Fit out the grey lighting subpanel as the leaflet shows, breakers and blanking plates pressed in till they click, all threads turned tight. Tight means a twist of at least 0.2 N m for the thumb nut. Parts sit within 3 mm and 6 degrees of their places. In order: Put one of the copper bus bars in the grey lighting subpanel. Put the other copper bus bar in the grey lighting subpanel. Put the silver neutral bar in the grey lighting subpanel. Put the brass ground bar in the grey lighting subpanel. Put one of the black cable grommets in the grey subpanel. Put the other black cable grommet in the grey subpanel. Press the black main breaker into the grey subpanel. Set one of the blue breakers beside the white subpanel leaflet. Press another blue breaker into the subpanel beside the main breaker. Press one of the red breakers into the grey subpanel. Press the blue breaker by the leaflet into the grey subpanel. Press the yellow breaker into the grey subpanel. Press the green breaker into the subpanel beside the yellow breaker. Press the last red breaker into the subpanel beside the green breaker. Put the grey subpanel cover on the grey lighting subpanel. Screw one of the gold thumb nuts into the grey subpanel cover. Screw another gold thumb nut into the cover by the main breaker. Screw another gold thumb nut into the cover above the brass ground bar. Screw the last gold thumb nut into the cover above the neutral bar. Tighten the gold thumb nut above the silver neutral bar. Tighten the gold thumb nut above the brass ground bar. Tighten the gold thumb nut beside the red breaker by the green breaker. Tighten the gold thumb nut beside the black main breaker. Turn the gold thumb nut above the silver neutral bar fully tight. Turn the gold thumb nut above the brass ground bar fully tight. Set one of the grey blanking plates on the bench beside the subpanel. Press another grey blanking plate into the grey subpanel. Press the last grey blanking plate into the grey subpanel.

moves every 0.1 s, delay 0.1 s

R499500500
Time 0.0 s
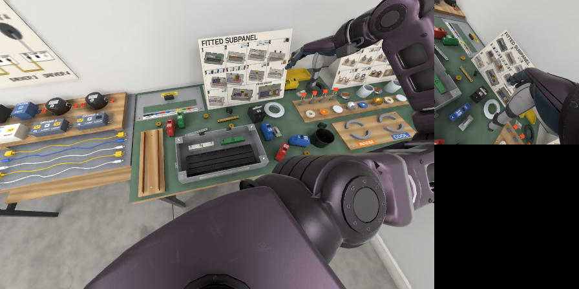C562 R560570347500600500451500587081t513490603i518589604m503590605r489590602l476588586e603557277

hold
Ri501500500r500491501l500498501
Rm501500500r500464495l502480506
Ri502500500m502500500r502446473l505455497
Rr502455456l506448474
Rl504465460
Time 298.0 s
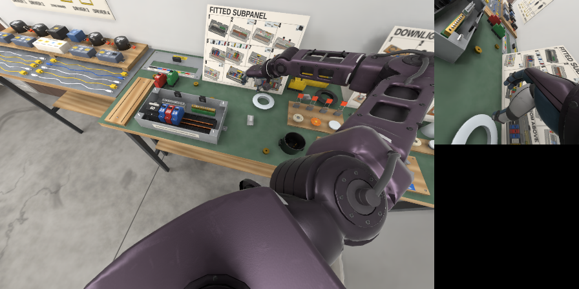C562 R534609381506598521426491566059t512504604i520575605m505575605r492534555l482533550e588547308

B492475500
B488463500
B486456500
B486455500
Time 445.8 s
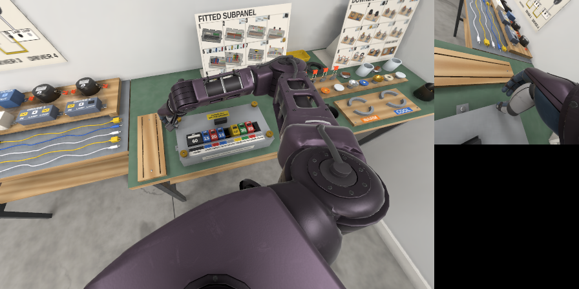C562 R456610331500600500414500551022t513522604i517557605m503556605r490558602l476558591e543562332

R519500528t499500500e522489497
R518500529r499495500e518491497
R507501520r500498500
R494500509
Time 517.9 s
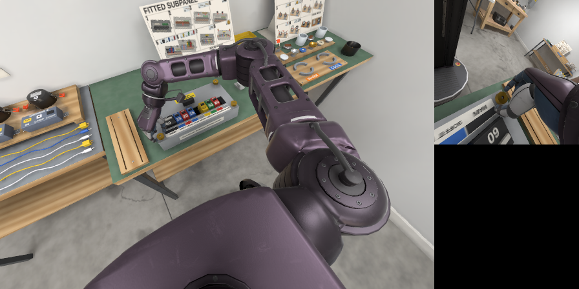C562 R446609318501600499449500414021t513516604i513562606m506537562r492534555l482532550e520554334

hold
hold
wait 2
Rt500506500i500494500
Rt500512500i500488500
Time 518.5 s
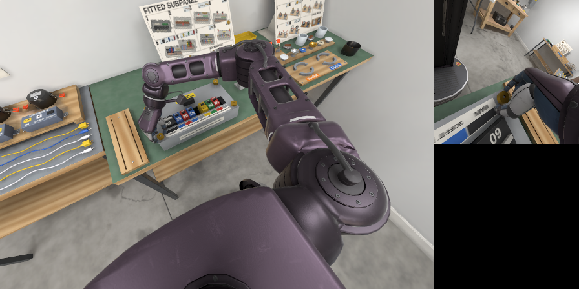C562 R446610318501600499449500414020t513517604i513562606m506537562r492534555l482532550e520554334

Rt500512500i500488500
Rt500504499i500494498
Rt502516494i503483493m500500498r500500498l500501498
Rt504530487i506471485m500500497l501500498
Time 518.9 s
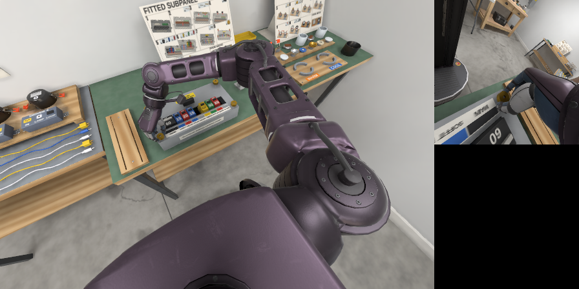C562 R446610318501600499449500414011t512523604i513555605m506537562r492534555l482533550e519554334

Rt505535483i507467482r500500497
Rm500500497l501500498
Rt505535483i507466482m500500497r500500498
R499499499r500500498l500500498
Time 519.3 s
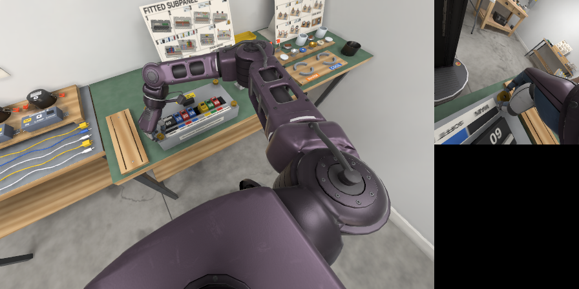C562 R446610318501600499449500414009t513524604i513554605m506537558r492534552l483533547e520554334

Ri507466481m500500497r500500498l500500498
hold
Rm500500498r500500498l500501498
Rm500500498r500500498
R500499499501506500500
R500499499501519500500
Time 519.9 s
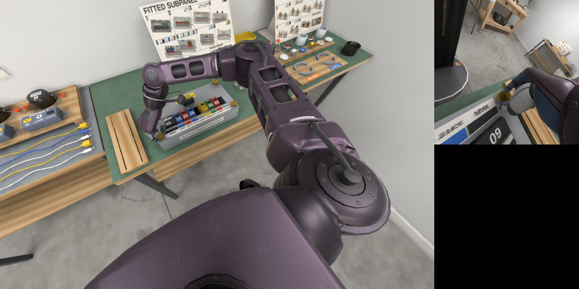C562 R446610318501600499448500414009t513524604i513554605m506537554r492534549l482534544e520554334

R499499499500528500500m500501499r500501499l500501499
R499499499500531500500e519488502
R499499499500530500500
R499499499501529500500
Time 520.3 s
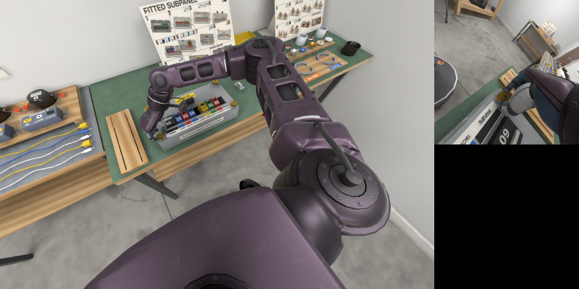C562 R446610318501600500421500439009t513524604i513554605m506538553r492534548l482535543e527550335

R499499498500527500500t504535482r500501499
R499499498500524500500e504481500
R499499499500523500500
R499499500500521500500
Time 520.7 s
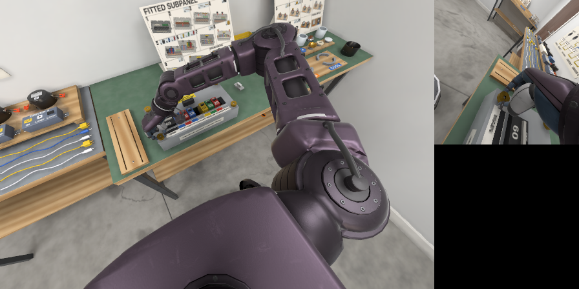C562 R446610318501600500404500470009t509524604i514554605m506538553r492535547l482535543e529544335

R499499500500520500500t511535482r499501499
R499499500500519500500
R499499501500515500500
R499499500501509500500
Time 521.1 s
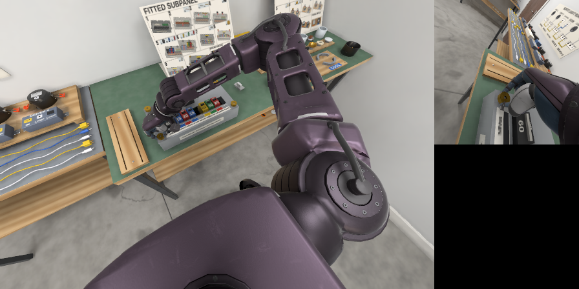C562 R446610318500600499400500497009t506524604i514553605m506538553r491536547l482535543e530544335

Rt514535482i505467482
hold
hold
R499499500500505500500t515536481i505468482e500499500
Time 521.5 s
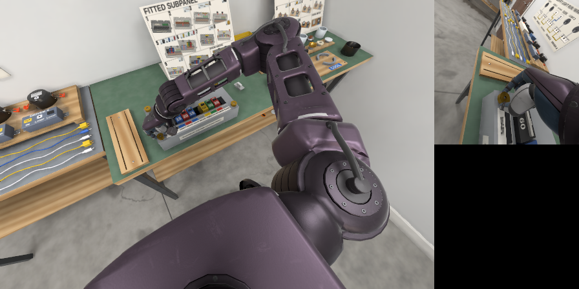C562 R446610318500600500400500501009t507524604i515553605m506538553r491536547l482535543e530545335

R499499500500510500500
R499499500500513499500
R499499500500513499500
R499499500500513500500
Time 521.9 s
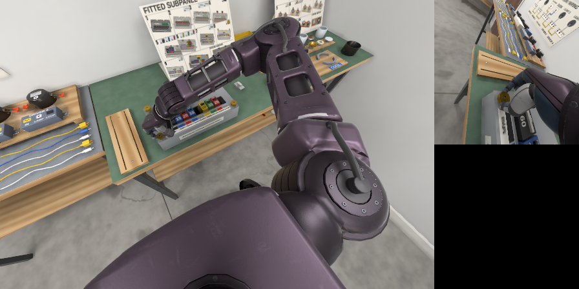C562 R446609318500600500401501514009t508524604i515553605m506538553r491536547l482535543e529545335

R499499500500513500500t516537480
R499499500500513500500
R499499500501513500500
R499499500501513500500
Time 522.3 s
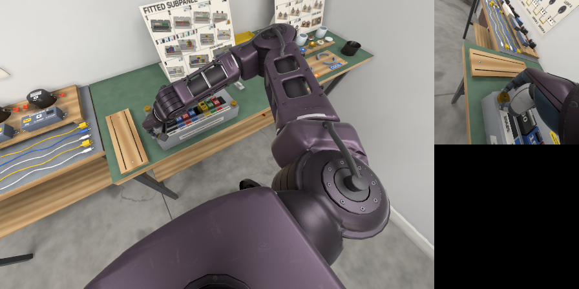C562 R445609318500600499405500530010t507524604i515553605m506538553r491536547l482535543e529548335

R499499500500511500500t517537480
R499499500500507500500
Rt519537479
hold
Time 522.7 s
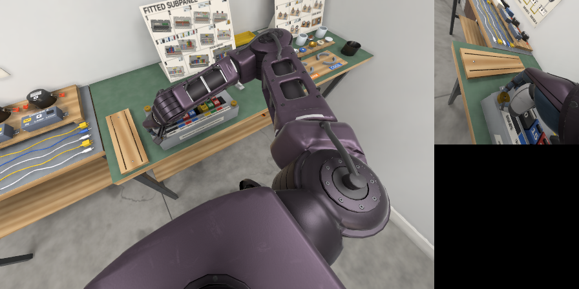C562 R445609318500600499409500541010t507524604i515553605m506538553r491536547l482535543e528549335

hold
R499499500500506499500
R499499499500510499500
R499499499500512499500
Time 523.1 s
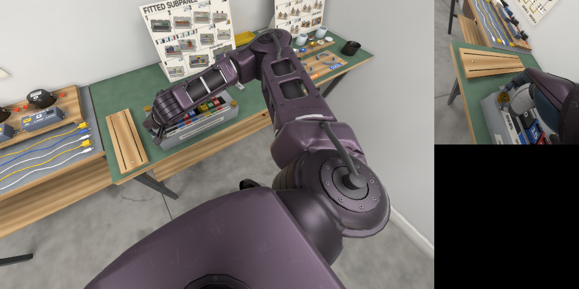C562 R445609318500600499410500545010t507524604i515553605m506538553r491536547l482535543e526550335

R499499499501512500500e493501500
R498499496500511500500i506470484
R497499494500511500500
R497499494500512499500e487496499
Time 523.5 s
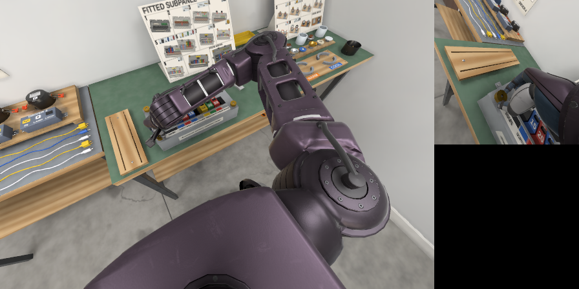C562 R446609319500600500419500558009t511524604i513552605m506538553r491536547l482535543e524551334

R497499494500511500500t516536480i507471485e486489499
R497499494500507500500
hold
hold
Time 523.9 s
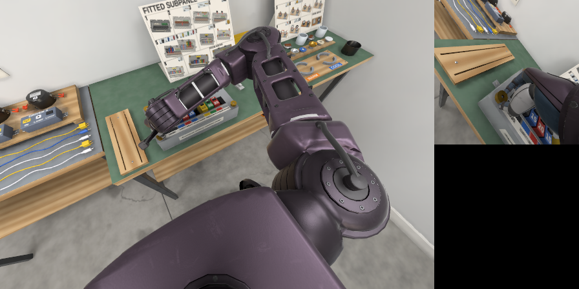C562 R446610319500600500426500567008t508525604i513552605m506538553r491536547l482535543e521548334

Rt514528488i504477490
Rt505510498i501492498e496496500
Rt500499500i500501500
Rt501497500i499503500
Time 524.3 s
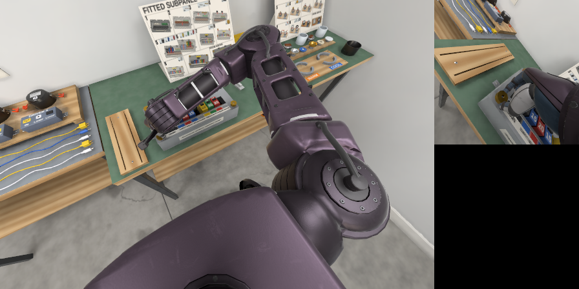C562 R445609318500600500426500568010t506523604i513553605m506538553r491536547l482535543e520547334

Rt502496500i499505500
Rt506492500i500510500m500498503r500499503l500500501
Rt506492500i500508500m500500505l500498505
Rt504496500i500504500m500500505r500498506
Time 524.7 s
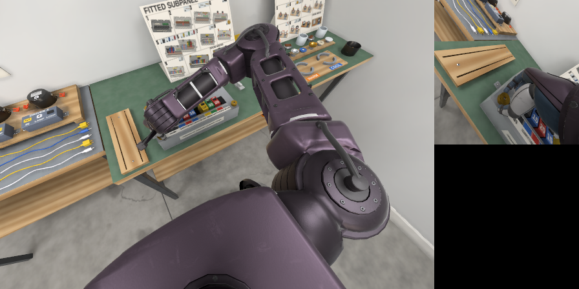C562 R445609318500600500426500568022t511515604i513562605m506537556r491535549l482534545e520547335

Rt502500500m499500505r500500504l500499502e500497500
Rm499499504r500500503l501500501
Rm500499504r500500502l501500501e496491499
Rt500501501m500500502l501499502
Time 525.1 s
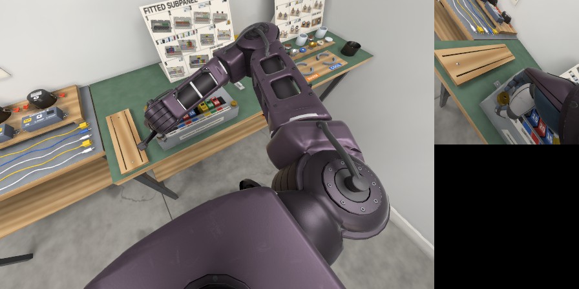C562 R446610318500600500426500568022t512515604i513562605m505536561r491535553l482533548e520546335

R499497499r500500502l500500501
R499488499500499500500l500500501
R499478499500496500500r500500501l500500501
R500480499500486500500
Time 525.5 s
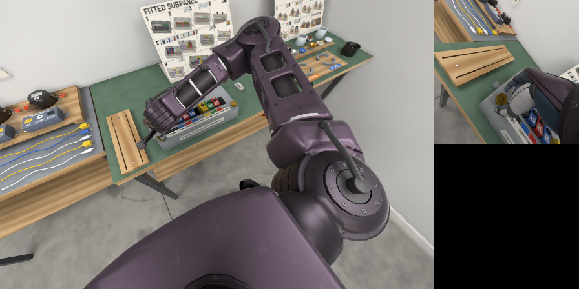C562 R445606318500600500425500566021t512516605i513562605m505537562r491535555l482533549e520542334

R500487499500475500500r500499501e521492501
R500493499500469500500e523495501
R499497499500467500500
R499499499500467500500
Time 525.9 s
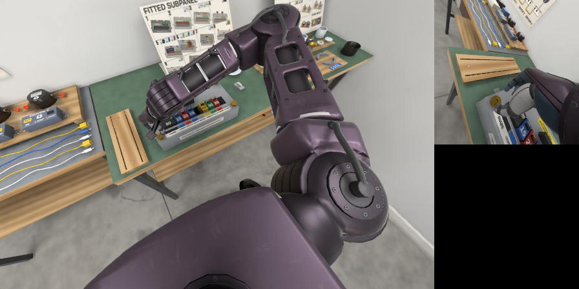C562 R445602318500600500406500533021t512516605i513562605m505537562r491534556l482532550e528539335

R499500499499467499500
R500500499499467500500
R499499500500468501500
R499499500500468501500
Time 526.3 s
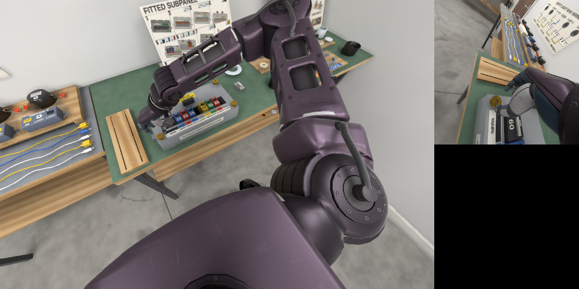C562 R445602318500600499401500488021t512516605i513562605m505537562r491534556l482532550e529535334

R499499499500467500500
R500500499500467500500
R500500499500467500500
R500501498500468500500
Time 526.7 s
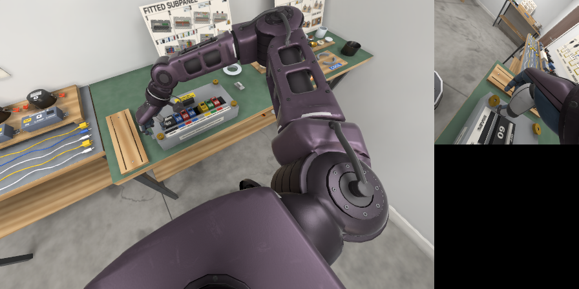C562 R445602319501600499416500446021t512516605i513562605m505537562r491534556l482532550e527543335

R499502498500471500500
R499507499500481500500
R500512499500491500500
R500509499
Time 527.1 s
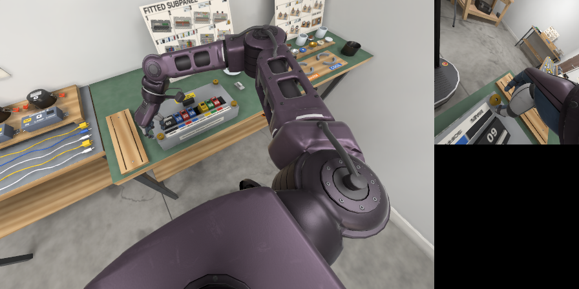C562 R445604318500600499434500425021t512516605i513562605m505537562r491534556l482532550e523549335

R500504498501499500500
hold
hold
hold
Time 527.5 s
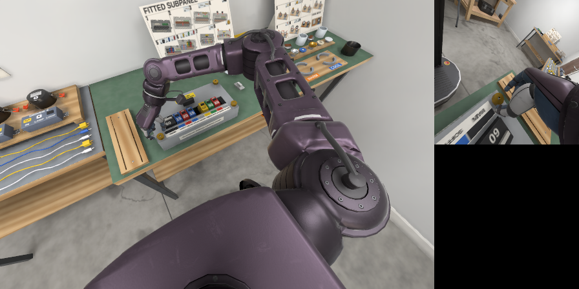C562 R445605318500600500435500424021t512516605i513562605m505537562r491534556l482532550e523549335

R501501499
R502504498e503499500
R502506497e502501500
R501507498e500502500
R500508498e499503500
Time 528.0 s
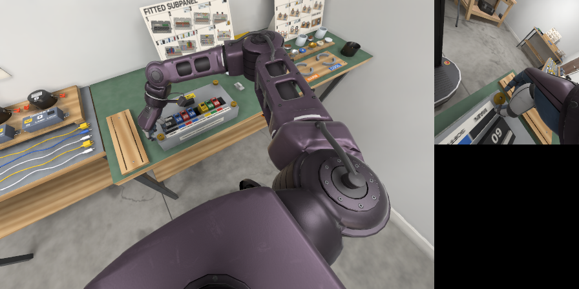C562 R446608318500600500435500424021t512516605i513562605m505537562r491534556l482532550e523551335

R500506499
R499504499
hold
hold
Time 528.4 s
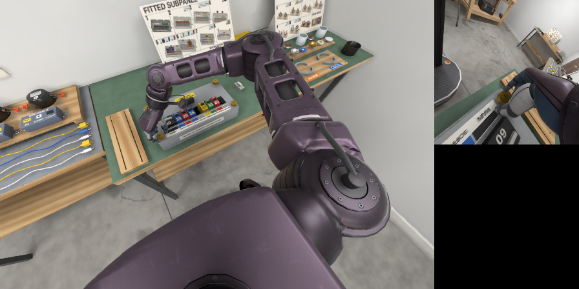C562 R446609318500600500435500424021t512516605i513562605m505537562r491534556l482532550e523550335

hold
Rt500513500i500489500
hold
Ri500489500
Rt501510497i502490497r500500499
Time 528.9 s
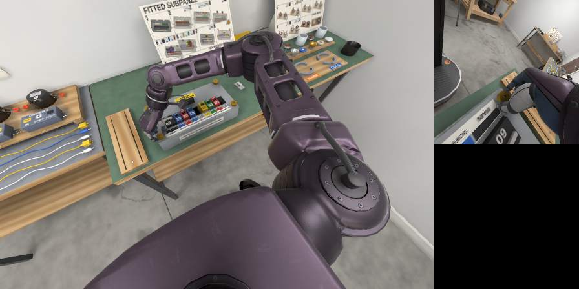C562 R446609318500600500435500424011t512523606i512556606m505537562r491534556l482532550e523550335

Rt503524490i504477490m500500498r500500497l501501498
Rt505534482i507468482m500500497
Rt505534482i507468483
Rt505535482i507468482m500500497r500500498l501500498
Rm500500497r500500498
Rr500500498l500500498
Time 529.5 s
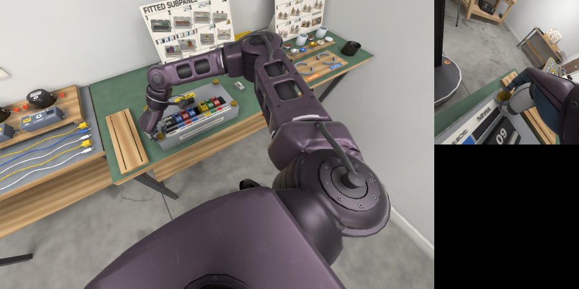C562 R446610318500600500435500424008t513525604i513554605m505537558r491534552l483533547e523550335

hold
Ri507468482m500500498r500500498l500500498
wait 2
Rm500500498r500501498l500501499
R500498498
R501498498
Rm500501499r500501499l500501499
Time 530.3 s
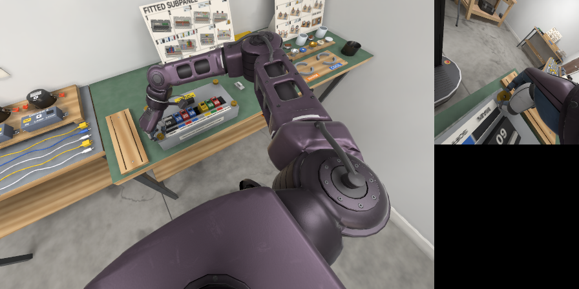C562 R446610318500600500435500424008t512525604i513554605m505537554r492534548l482534544e523550335

hold
hold
R500498498500509500500
R500498498500517500500
R500498498500521500500r500501499
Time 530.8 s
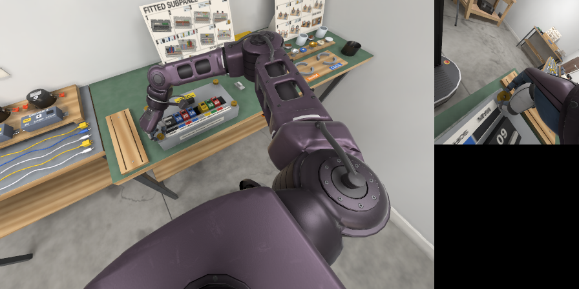C562 R446610318500600500429500429009t511525604i513554605m505538553r492535548l482535543e525549335

R500498499500521500500
R499498499500520500500
R499498499501518500500t511535482e505484500
R499498499501517500500
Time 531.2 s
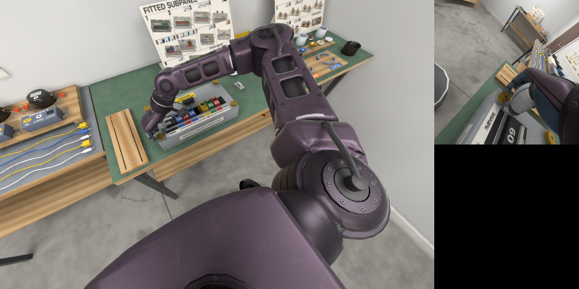C562 R446610318501600499413500451008t506525604i514554605m505538553r492536547l482535543e528545335

R499498500500515500500t514535482
R499498500500509500500e500488499
Rt518535481i505469483
hold
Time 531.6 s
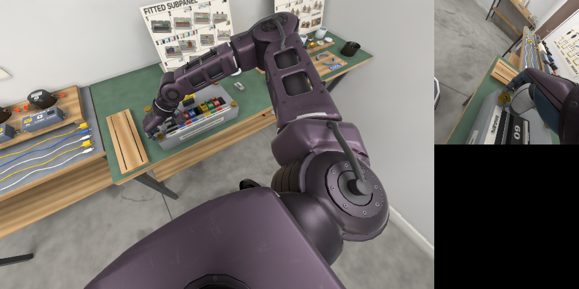C562 R446609317500600499406500466007t503526603i514553604m505538553r492536547l482535543e528541335

R499497501500501500500
Rt519535481
R499498500501503500500
R499498500501508500500t520535480
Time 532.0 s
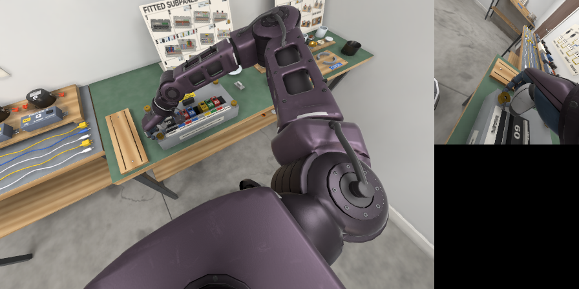C562 R446609317500600499406500467008t504526603i515553605m505538553r492536547l482535543e528540335

R499498500501512500500
R500498500500513500500
R500498500500513500500t521536480
R500498500500512500500
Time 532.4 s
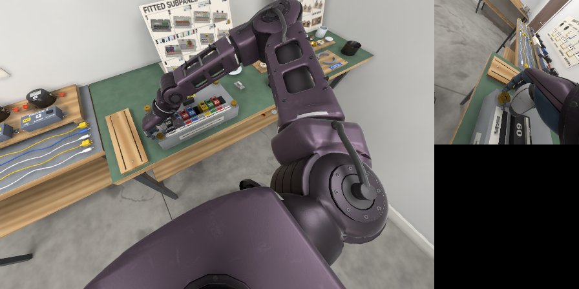C562 R446609317500600499402500480007t503526603i516553605m505538553r492536547l482535543e528537334

R500498500501512499500
R499498501501512499500
R499498501501509500500
R500498501500506500500
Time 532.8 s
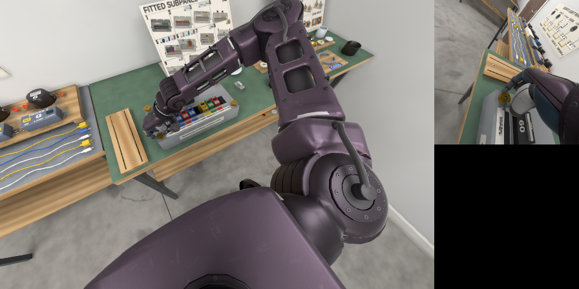C562 R446609317500600499400500494007t502526603i516552605m505538553r492536547l482535543e528538335

hold
hold
R500498501501505499500
R500498501501509499500
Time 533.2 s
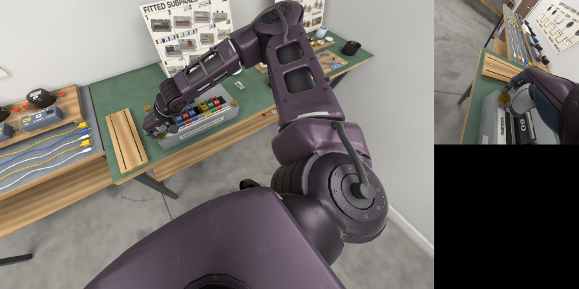C562 R446609317500600499400500497006t501526603i516552605m505538553r492536547l482535543e528539335

R500498501501511500500
R500498501501512500500
R500498501501512499500
R500498501501512499500
